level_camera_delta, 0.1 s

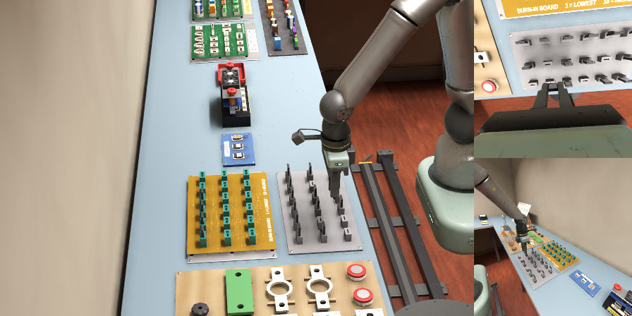R 189 1077 1558, 0 100 0, -5 0 100, 19. Base. Camera 1984, -2 53 85, 100 4 0

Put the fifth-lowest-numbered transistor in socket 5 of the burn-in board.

R457498518500500500481 B500500500
